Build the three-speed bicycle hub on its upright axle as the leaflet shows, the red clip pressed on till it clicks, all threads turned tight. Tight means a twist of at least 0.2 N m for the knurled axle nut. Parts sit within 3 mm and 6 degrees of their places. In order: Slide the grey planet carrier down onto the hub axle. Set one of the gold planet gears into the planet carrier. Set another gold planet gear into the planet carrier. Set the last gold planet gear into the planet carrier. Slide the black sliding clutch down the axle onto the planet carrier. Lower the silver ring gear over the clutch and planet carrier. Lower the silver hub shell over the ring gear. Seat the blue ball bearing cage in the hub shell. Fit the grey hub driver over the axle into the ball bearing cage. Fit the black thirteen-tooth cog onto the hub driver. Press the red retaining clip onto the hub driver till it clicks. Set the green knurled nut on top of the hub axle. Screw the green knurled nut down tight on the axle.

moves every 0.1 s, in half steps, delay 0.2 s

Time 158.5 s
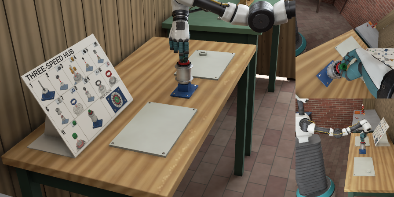C527 R527646627500600500483500401018t515530624i524563625m506564624r490540565l479539559e601611626

R502496494500592500500t507544475i492486494m499477489r500500497
R499496496500600500500t507538481i495487495m500480491r500500497l500500498
R499496497500608500500t506531486i496490496m498483493r500500497l500500498
R498496499500610500500t506524491i497494498m498486495l500501498
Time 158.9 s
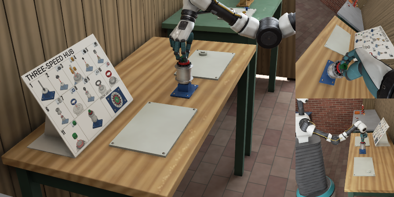C527 R528646627500600500438500422015t514532623i525559624m507565625r490540561l479539555e610628627

R500496500500610500500t503516495i498497499m501491497r500501497l500501498
R500496500502610501500t500507498i499499500m501495498l500501498
R502498501503610499500t499504499i499499500m500496498
R502498501501610498500t499503500i499500500m500496499r499502500l500501499
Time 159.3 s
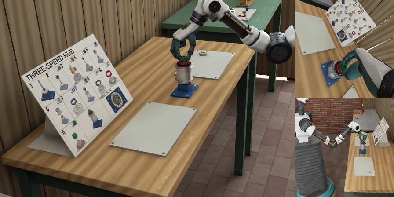C527 R527645626500600499401500487016t517532624i524561625m506565625r491540558l479540553e616640617

R504496501501610498500t499504499i499498499m500494498l500501500
R504496501503608499500t499510497i499495498m500492497l500501501
R504498499503608499500t499515495i499492498m500490496
R506496500503610499500t499517494i499491497m499489495r500501500
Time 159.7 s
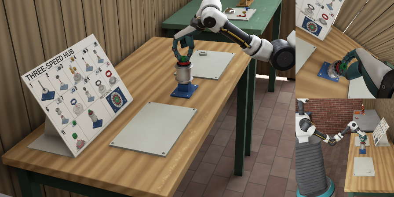C527 R527645626500600498420501559019t517530624i523564625m506566625r490542557l478541551e614639601

R506496500501606498500t500522491i498488496m499486494r500501499l500500499
R506496500501596498500t500522492
R506496500501584498500t499522492
R509496499501566498500
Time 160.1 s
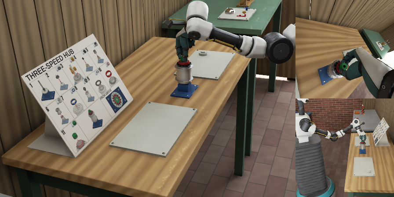C527 R526646626499600499482500598017t518532624i524563625m506565625r490543557l478541552e606627594

R509496499499538497500t499521492i498489497
Rt498519493i498490497m500488495
R510496497498502499500t498518494i499491498m500489496
R510496497t497516495i499493498m500490496
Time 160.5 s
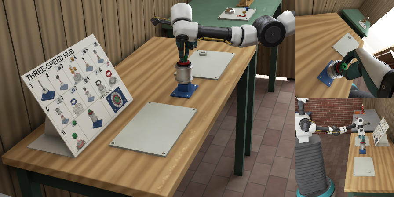C527 R526646627499600500527500596017t518532624i524562625m506565625r490543556l478541551e599613595

Rt497514496m499491497
R509496499499498497500t497510497i499495499m499494498
R507496498499484497500t499504499i499498499m500498499
R508496496499468497500t500499500i500501500m501501500
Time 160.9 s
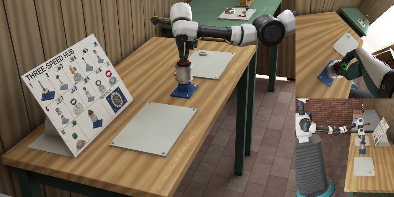C527 R526645627499600500528500596018t518531624i524563625m507565625r490543556l478541551e599613595

R508496496498444499500t500498500i500503500m501503500
R507496498500422500500t499497500i500503500m500504500
R504498499500406500500
R503498499500394500500m499500500
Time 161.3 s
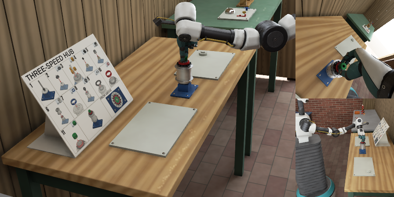C527 R527645627500600500508500600022t518529624i525566626m507566625r490543556l478541551e602620594

R502498501500388500500m500499500
R502498501502388501500
R503496499502386501500
R503496499500384500500
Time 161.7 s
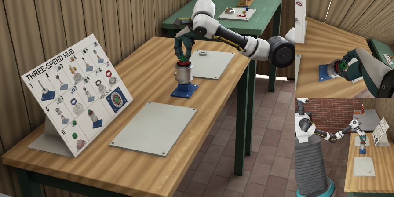C527 R527645627500600499441501581026t518527624i525568626m506568625r490543556l478541551e612635597

R501496498499384502500t499499500i500501500r500498503l500500503
R501496498499384502500t498499500
R503496497500386500500t498499500r500497504l500499503
R503494499500384500500i499500500r500499505l501498505
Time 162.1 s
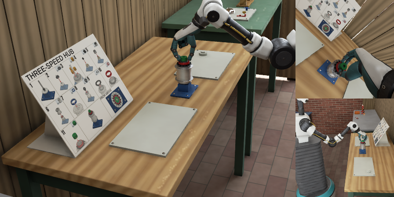C527 R527646627500600500401500514026t518527624i524567625m507568625r490542557l478541552e616641611

R503496499498386499500t499499500l501498504
R503496499498390499500r500501503l501499504
R503496499498398499500r500500502
R503494499498420499500r500500502
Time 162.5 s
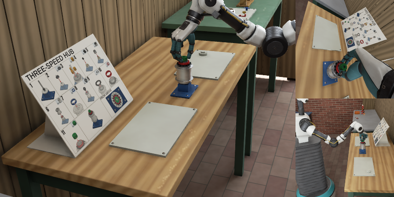C527 R527646627500600501421500438027t516526624i524568625m507568625r490540563l478539557e613633626

R503494499500440500500r500500502
R503496497500450500500
R503496499500452500500
R503494497500464500500
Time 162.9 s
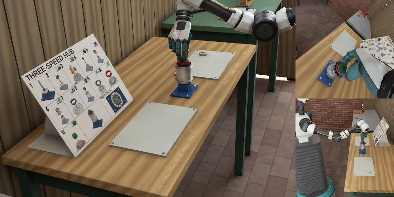C527 R527646627500600500468500405028t516525624i524568625m507568625r490540565l479539559e604617627

R505494498
hold
hold
hold
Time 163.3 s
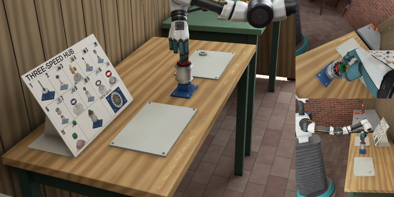C527 R527645627500600499493499400028t516525624i524568625m507568625r490540566l479539559e599604624

R503498497500504500500t499502500i500498500m499498500
R503498497500510500500t501516496i499492498m499493498r500500499l500500499
R505498498502528501500t500504500i500496500m500496500r500500501l500500501
R505496498501546503500t502520494i499491498m500492497r500500499l500500499
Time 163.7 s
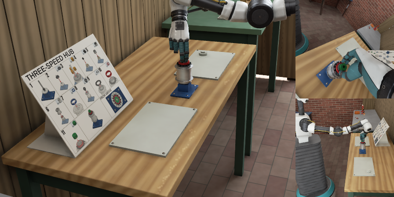C527 R527645627500600500492500400027t515526624i524568626m507568625r490540566l479539559e599605625

R506496496499564502500t505539481i498481493m499483492r500500497l501500498
R504496495498580499500t508549470i497475488m499477487
R502496494498590499500t507542477i497480491m499480490r500500497l501501497
R501496496500600500500t506538481m502481492r500500497
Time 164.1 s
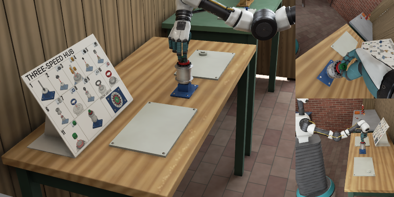C527 R527646627499600500463500407017t514531624i524563625m506564624r490540565l479539558e605620627

R499496496500606500500t502534484i502479493m504485494l500500498
R502496494500610500500t501529488i498484495m502486494r500500497l500500498
R502496494500610500500t501522492i497489497m500489496l500500498
R501496496500610500500t502515496i498493498m500492497r500501497l500501498
